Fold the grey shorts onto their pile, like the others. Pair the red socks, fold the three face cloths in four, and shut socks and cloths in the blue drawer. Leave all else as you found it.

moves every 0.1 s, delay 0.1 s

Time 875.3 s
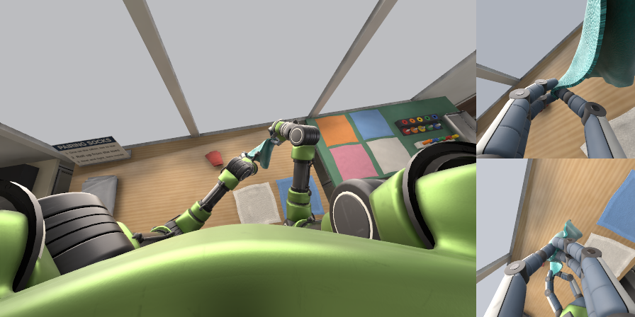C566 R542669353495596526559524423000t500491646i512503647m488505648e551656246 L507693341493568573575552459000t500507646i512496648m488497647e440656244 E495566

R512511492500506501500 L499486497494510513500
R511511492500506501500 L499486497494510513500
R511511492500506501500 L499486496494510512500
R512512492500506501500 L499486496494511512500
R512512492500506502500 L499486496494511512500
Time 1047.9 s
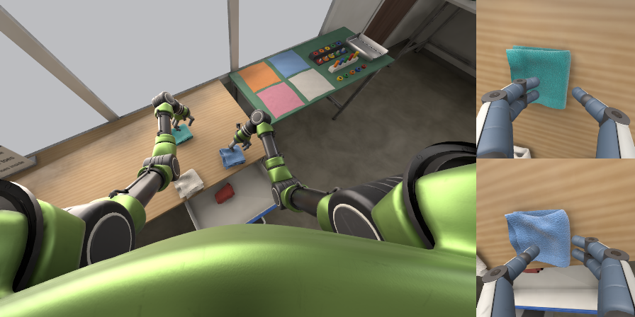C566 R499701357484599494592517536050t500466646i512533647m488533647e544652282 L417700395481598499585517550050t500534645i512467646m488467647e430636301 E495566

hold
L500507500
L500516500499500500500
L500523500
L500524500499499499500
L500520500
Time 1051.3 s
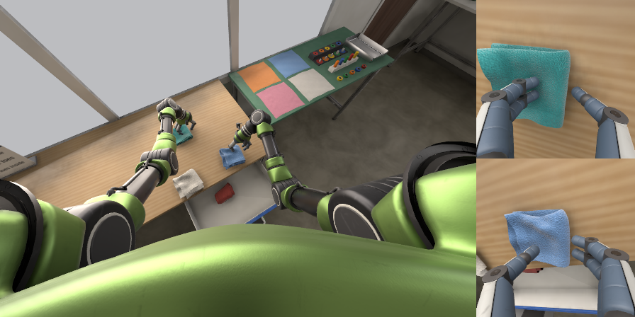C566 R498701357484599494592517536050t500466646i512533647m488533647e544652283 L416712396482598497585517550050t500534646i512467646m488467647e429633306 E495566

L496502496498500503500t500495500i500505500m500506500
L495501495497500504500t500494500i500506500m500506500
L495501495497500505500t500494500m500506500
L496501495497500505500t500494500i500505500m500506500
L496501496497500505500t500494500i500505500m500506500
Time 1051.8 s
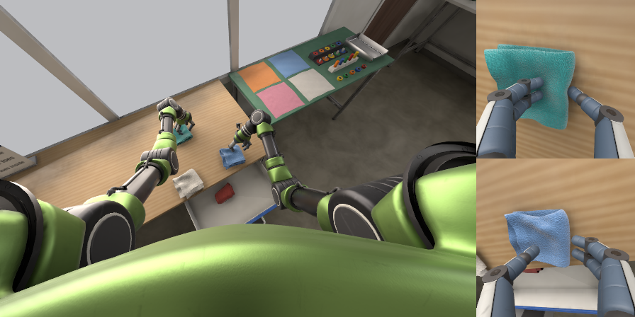C566 R499701357484599494592517536050t500466646i512533647m488533647e544652282 L415712395478597495584522550035t500526646i512474647m488474647e429633306 E495566

L497501496497500505500t500494500i500505500m500506500
L497501496497500506500t500494500i500505500m500505500
L497502496496500507500t500494500i500505500m500505500
L498502497496500508500t500494500i500505500m500505500
L498501497495500508500t500494499i500505500m500505500
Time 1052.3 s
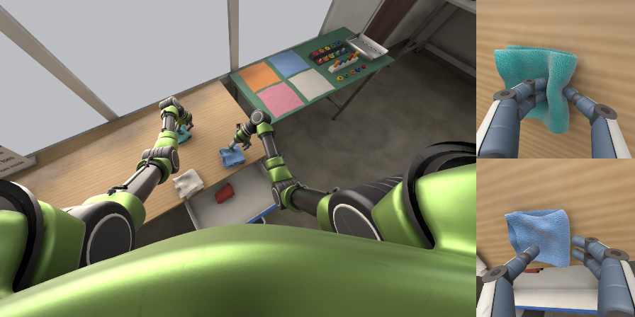C566 R499701357484599494592517536050t500466646i512533647m488533647e544652282 L413712394469595490581532549020t500518646i512481647m488482647e431631308 E495566

L498502497496500507500t500498499i500505500m500506500
Li500506499m500507499
L499502497i500506499m500507499
Li500506500m500503499
Lt500499500
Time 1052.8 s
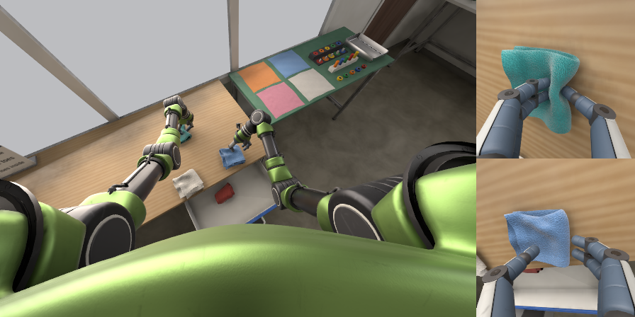C566 R498701357484599494592517536050t500466646i512533647m488533647e544652282 L412712393462592486579539548016t500518646i512485647m488485648e431629310 E495566

Li500507499
Li500508499
Lt500496499i500505498m500504499
Lt500491496i500509496m500508497
Lt500486495i500512495m500512496
Lt500486495i500513495
Lt500487495m500511496
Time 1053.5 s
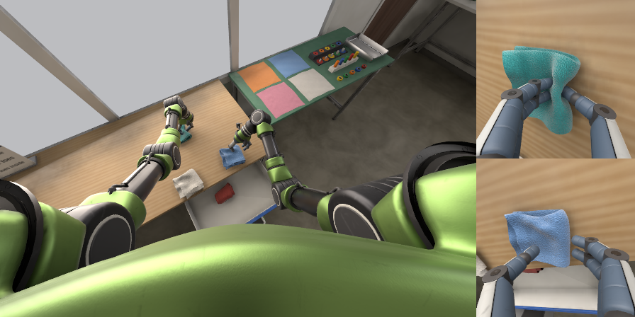C566 R499701357484599494592517536050t500466646i512533647m488533647e544652282 L412712393462592486579540548012t500516645i512488647m488486647e432629310 E495566

hold
hold
L500495498
L499492497
L498488496
L497485496i500510496
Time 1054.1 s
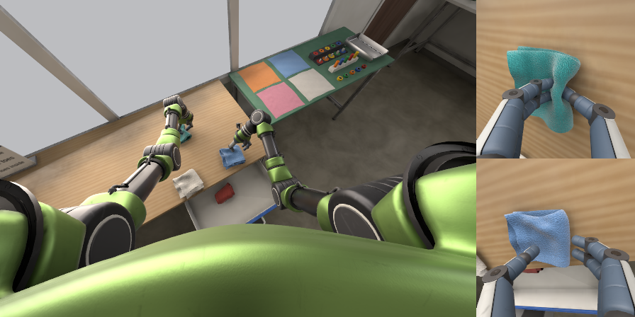C566 R499701357484599494592517536050t500466646i512533647m488533647e544652282 L412710393462592486579540547008t500515644i512490646m488488646e432631309 E495566

L494479494
L491473492
L489469489
L488467487
L486468485
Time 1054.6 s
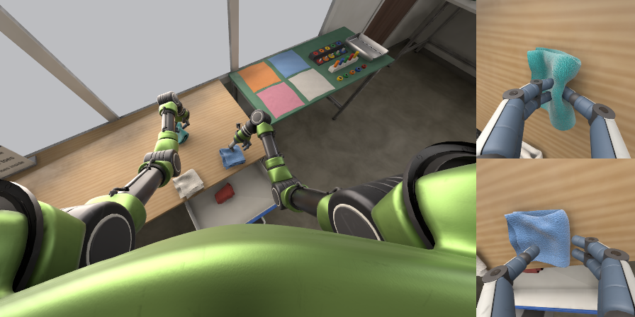C566 R499701356484599494592517536050t500466646i512533647m488533647e544652282 L409701390462592487579539547008t500515644i512490646m488489646e431634305 E495566

L484470482
L483471481
L484472479
L490475474
L497479468
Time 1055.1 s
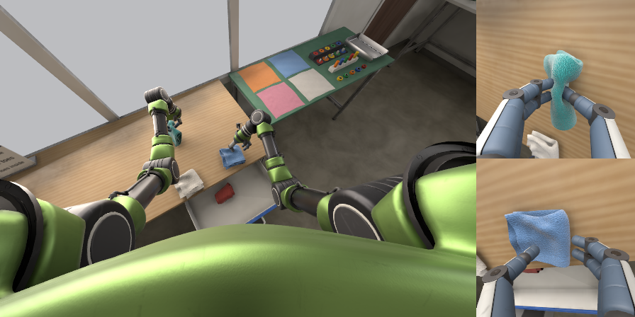C566 R499701356484599494592517536050t500466646i512533647m488533647e545652282 L402689382463592487579539547008t500515644i512490646m488489646e429639297 E495566

L502482463
L504484463
L503489472
hold
L501497494
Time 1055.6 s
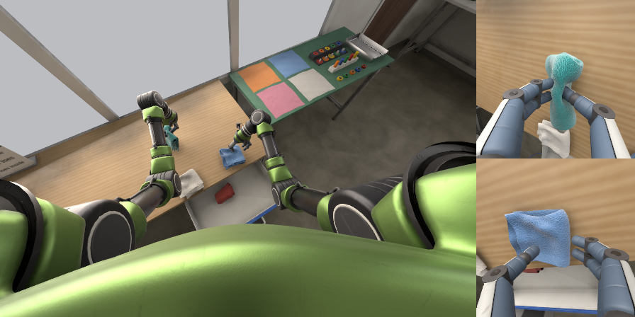C566 R499701357484599494592517536050t500466646i512533647m488533647e544652283 L403683370462592487579539548008t500515644i512490646m488489646e430645288 E495566

hold
hold
hold
hold
hold
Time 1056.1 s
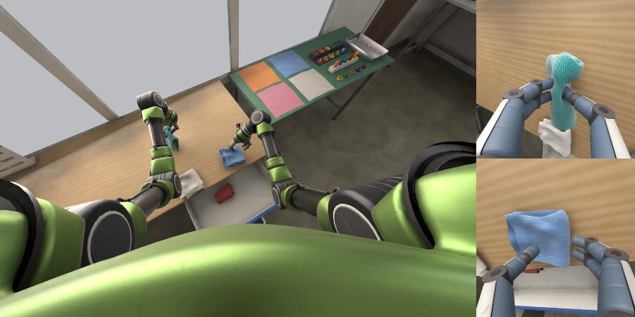C566 R499701357484599494592517536050t500466646i512533647m488533647e544652282 L403683370462592486579539547008t500515644i512490646m488489646e431645288 E495566

L501499498
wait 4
L509495485500500501500
L517491471
L525489459
L527488455500500501500
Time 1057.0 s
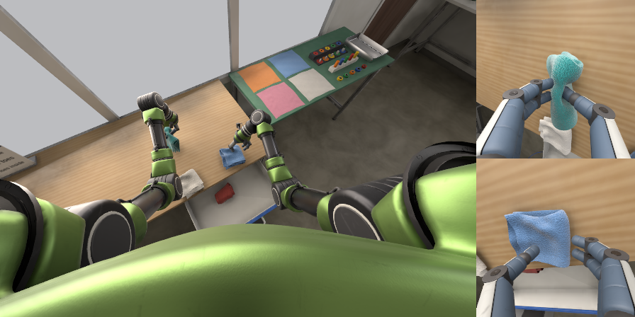C566 R499701356484599494592517536050t500466646i512533647m488533647e545652282 L405682366462591486579540547008t500515644i512490646m488489646e432647284 E495566

L528488454500500501500
L528489454500499501500
L527491454
L527493454499499500500
L527496453498500500500
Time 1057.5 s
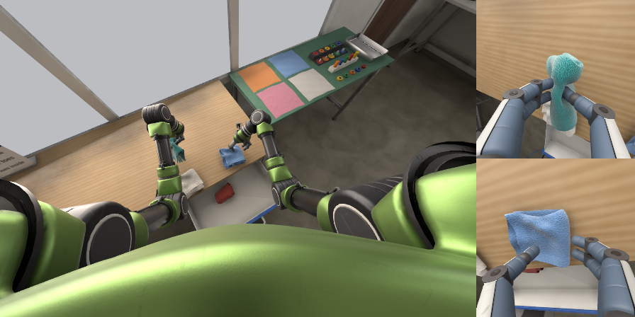C566 R499701357484599494592517536050t500466646i512533647m488533647e544652283 L417677347461591487578540548008t500515644i512490646m488489646e438654266 E495566

L527498453498500499500
L526500453497500499500
L526500453
L526501453497500499500
L527501453497500498500
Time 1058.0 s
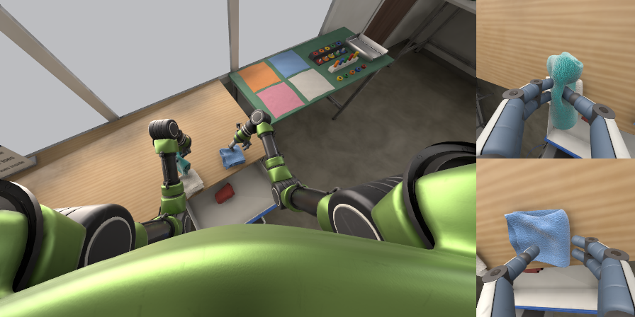C566 R499701357484599494592517536050t500466646i512533647m488533647e544652283 L426677330461591485578541547008t500515644i512490646m488489646e441656253 E495566

L527501453
L526500453497500498500
L526500452
L526500453497501498500
L526501453
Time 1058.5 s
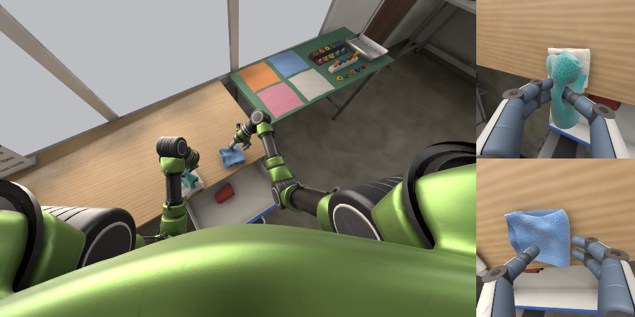C566 R499701357484599494592517536050t500466646i512533647m488533647e544652283 L438677309463591482579541545008t500515644i512490646m488489646e440655232 E495566

L526501453497501498500
L526501453
L526502453497500498500
L524505453497500498500
L520510453496500498500
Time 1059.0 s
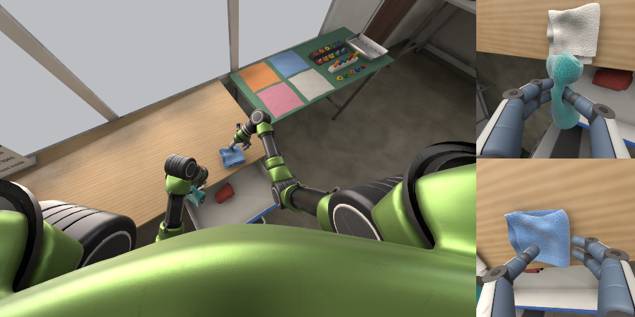C566 R499701357484599494592517536050t500466646i512533647m488533647e544652283 L448678293464591479580541543008t500515644i512490646m488489646e435652219 E495566

L514518454496501498500
L509525455495501497500
L505531457495501496500
L503534458495501496500
L502536461
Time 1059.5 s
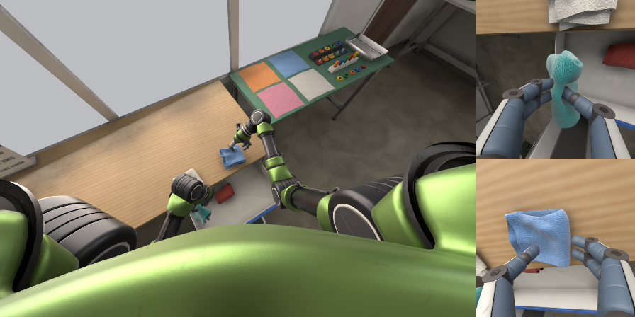C566 R499701357484599494592517536050t500466646i512533647m488533647e544652283 L453685274467591474582541540008t500515644i512490646m488489646e423645205 E495566

L500539463
L498541467500500500500
L497544470
L498547477502500501500
L499547483
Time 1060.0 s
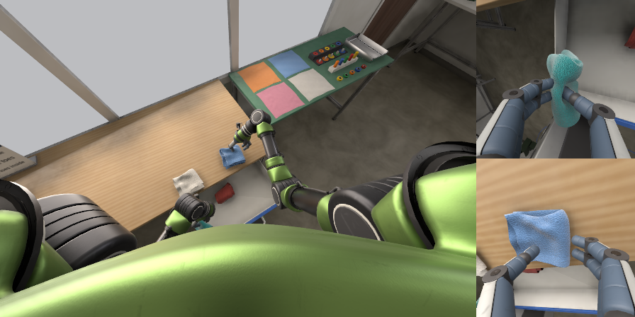C566 R499701357484599494592517536050t500466646i512533647m488533647e544652283 L453701260468591472583541538008t500515644i512490646m488489646e410637197 E495566

L500534491
L500519495501500500500
hold
hold
hold
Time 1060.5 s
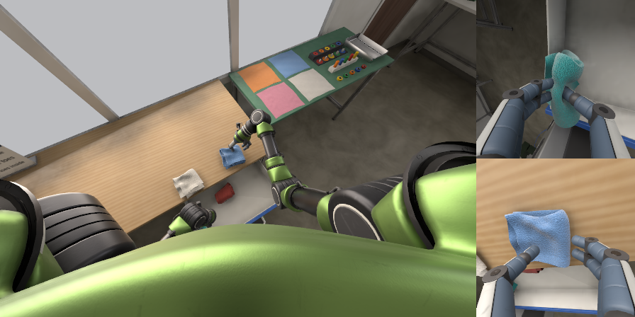C566 R499701357484599494592517536050t500466646i512533647m488533647e544652283 L453714256468591474583541539008t500515644i512490646m488489646e403635200 E495566

hold
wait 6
L504502501
L508505504501500500500
L512507506
L513508507
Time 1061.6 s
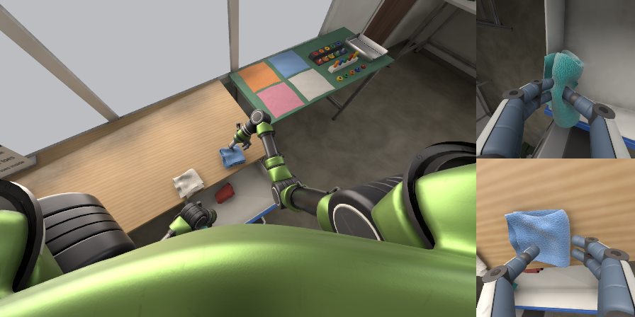C566 R499701357484599494592517536050t500466646i512533647m488533647e544652283 L454715257468591474583541539008t500515644i512490646m488489646e403636201 E495566

L513508507501500500500
L513508506
L512509506
L511510505
L511512505501500500500
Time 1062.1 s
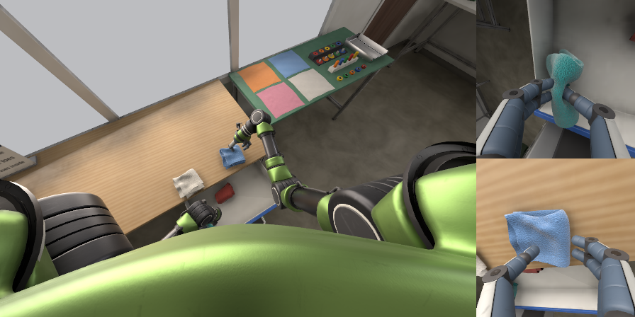C566 R499701357484599494592517536050t500466646i512533647m488533647e544652283 L459719260467591475582540540008t500515644i512490646m488489646e404640208 E495566

L511512505
L510512505
L510512505
L509514504
L508516503
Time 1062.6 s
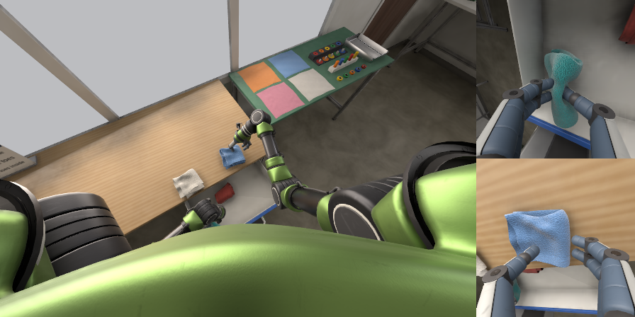C566 R499701357484599494592517536050t500466646i512533647m488533647e544652283 L463723262467591475582540540008t500515644i512490646m488489646e405643212 E495566

L507517503
L506517503
L504512502
L503507501
hold
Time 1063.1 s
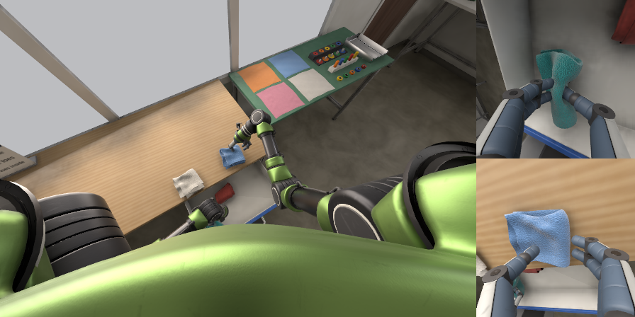C566 R499701357484599494592517536050t500466646i512533647m488533647e544652283 L466730264467591475582540540008t500515644i512490646m488489646e408645216 E495566

hold
hold
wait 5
L503505501500500501500
L506511503
L509515504
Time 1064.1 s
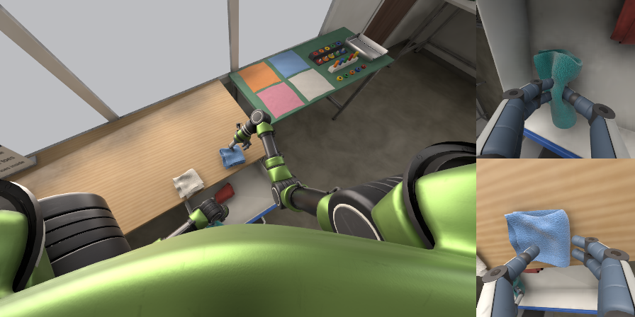C566 R499701357484599494592517536050t500466646i512533647m488533647e544652283 L466731264467591475582540540008t500515644i512490646m488489646e409646217 E495566

L510516505
L509514504
L509513505
L509512504
L510511504
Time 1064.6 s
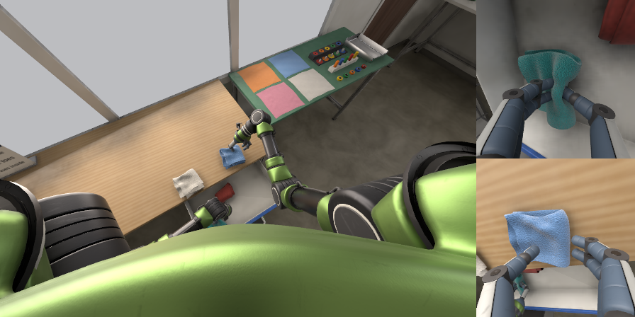C566 R499701357484599494592517536050t500466646i512533647m488533647e544652283 L469736266467591475582541540008t500515644i512490646m488489646e412648220 E495566

L509509504
L508507503
L507505503
L506505503
L504503502
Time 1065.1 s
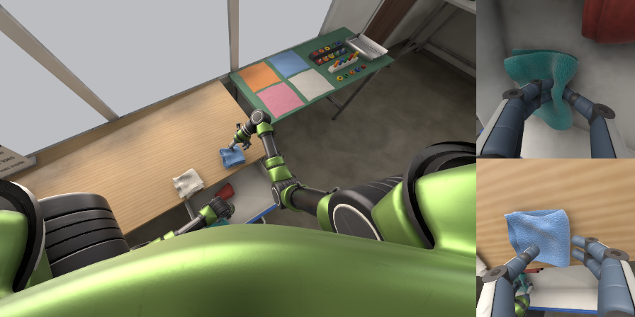C566 R499701357484599494592517536050t500466646i512533647m488533647e544652283 L473740268467591475582541540008t500515644i512490646m488489646e415650224 E495566

hold
hold
hold
R500502499 L502500500503500495500t500490496i500509496
R500505499 L503499501505500491500t500496498i500502498m500501498
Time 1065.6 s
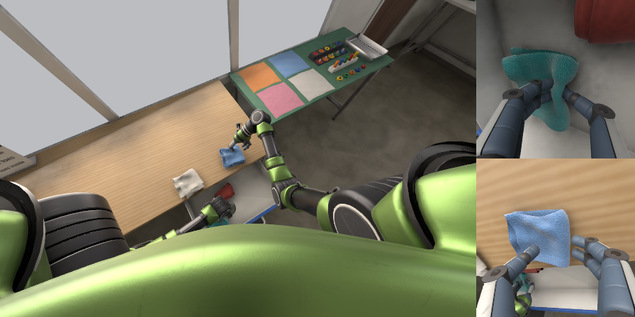C566 R499701357484599494592517536050t500466646i512533647m488533647e544652283 L474741268467591475582541540008t500515644i512490646m488489646e416650225 E495566

R500507499 L504499501506500489500t500509500i500488500m500489500
R501508499 L505498502506500490500t500517501i500480501m500481501
R501507499500500501500 L505499501504500492500t500518501i500479501m500480501
R501507499 L504499501503500494500t500512501i500483500m500483501
R500508499 L504500501502500496500t500505500i500491500m500493500
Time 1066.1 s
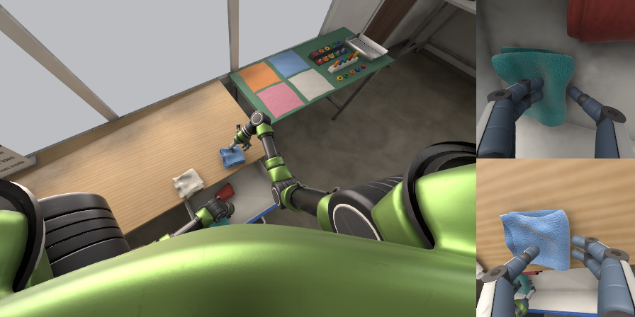C566 R499704357484598494591517536050t500466646i512533647m488533647e544652283 L476740269478596482586527542043t500531645i512471647m488471646e412648221 E495566

R500508499 L504500501502500496500t500501500i500498500m500499500
R500508499 L504500501502500497500i500502500m500502500
R500507500500500500500 L503500501
R501508499 L503500500501500498500
R501508499 L502500500
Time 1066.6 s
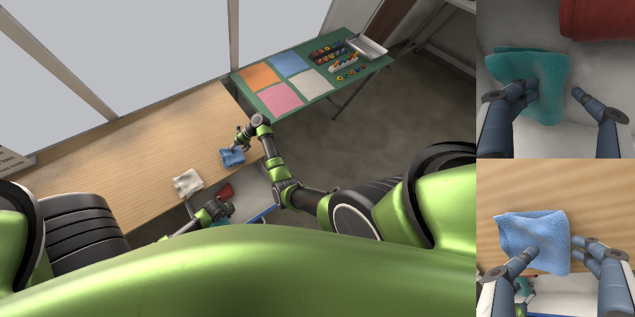C566 R499707357483598494591518536050t500466646i512533647m488533647e544652283 L477740270483597484587522543049t500534645i512467646m488467647e411648220 E495566

R501507499
R500505499 L500499500i500502500
R500504499 L500495500
R500504499 L500489500
R500504499 L499480501
